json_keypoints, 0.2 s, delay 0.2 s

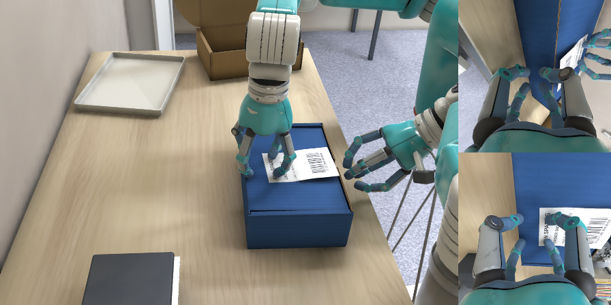R 506 -25 88, 3 0 -100, -59 80 -2, 51, tips 0 -32 124, 30 0 123, 0 32 123, -32 0 123. L 351 10 62, 66 -25 -71, 71 51 49, 24, tips 0 19 123, 19 0 123, 0 -19 123, -18 0 123. Base. Camera 698 552 573, -18 -77 -61, -97 23 0
{"right": {"points": [502.6, -25.7, 208.0, 527.3, -53.9, 88.7, 485.3, 3.0, 87.5], "thumb": [0.0, -31.7, 123.6], "index": [29.7, 0.0, 123.0], "middle": [0.0, 32.4, 123.5], "ring": [-31.8, 0.0, 123.5]}, "left": {"points": [271.9, 39.5, 147.0, 367.1, 21.0, 72.9, 335.5, -1.5, 51.2], "thumb": [0.0, 18.7, 122.8], "index": [18.8, 0.0, 123.1], "middle": [0.0, -19.1, 123.0], "ring": [-18.4, 0.0, 123.0]}, "base": [0.0, 0.0, 0.000]}

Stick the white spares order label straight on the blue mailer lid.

{"right": {"points": [490.4, -25.1, 200.5, 513.5, -52.5, 81.6, 475.8, -1.1, 79.6], "thumb": [0.0, -31.6, 123.1], "index": [34.5, 0.0, 123.1], "middle": [0.0, 26.0, 123.6], "ring": [-31.5, 0.0, 123.0]}, "left": {"points": [281.1, 34.9, 135.7, 376.6, 19.6, 61.4, 345.6, -4.0, 39.8], "thumb": [0.0, 18.5, 122.9], "index": [19.4, 0.0, 122.9], "middle": [0.0, -19.5, 122.8], "ring": [-17.9, 0.0, 123.0]}}
